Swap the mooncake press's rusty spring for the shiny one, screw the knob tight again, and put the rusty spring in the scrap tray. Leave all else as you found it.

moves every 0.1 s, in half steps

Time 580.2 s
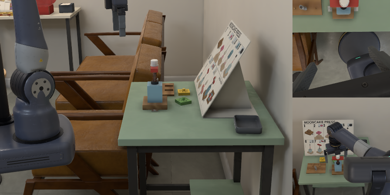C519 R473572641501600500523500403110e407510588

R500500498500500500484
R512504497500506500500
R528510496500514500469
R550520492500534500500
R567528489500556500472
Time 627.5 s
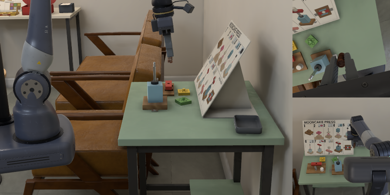C519 R518586603515599500495501400016e426512590

R561536423
R565538429
R568540435
R570542443
R576544448
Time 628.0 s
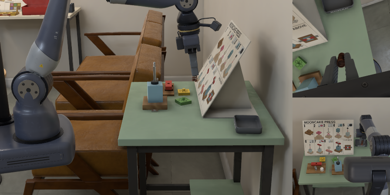C519 R535596587515599500495500400016e444518586

R579544452
R579544458
R582546464
R584550470
R582550476
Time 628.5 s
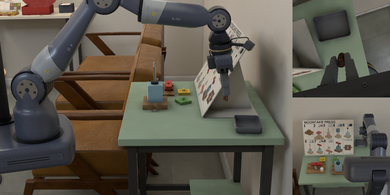C519 R560611575514599499495500400016e466534582

R581554482
R573554489
R552548494
R530536498
R510516499
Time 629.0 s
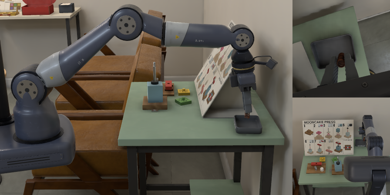C519 R574623573515599499495500400016e482553580

R500504500
R498498500
hold
R500500500
R502512500
R504526498
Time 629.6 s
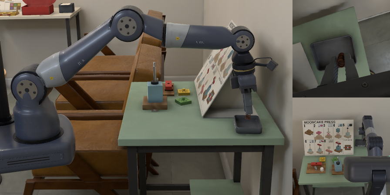C519 R575624573515599499495500400016e483554580

R502532498
R500528498
R498520500
R498514500
R498508500
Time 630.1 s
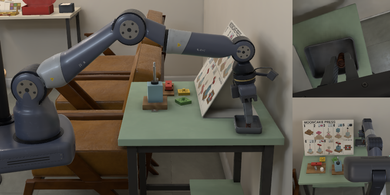C519 R576632573515599499495500400016e484556580

R498502500500500500519
hold
hold
hold
hold
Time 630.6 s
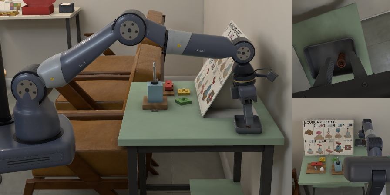C519 R576632573515599499495500400035e484556580

hold
R500474498
R498446498
R494420498
R492404501
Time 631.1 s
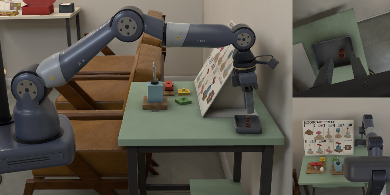C519 R575622572515599499495500400035e483554580

R480396501500500502500
R466402506
R445414520500500502500
R430436535500500504500
R421460550
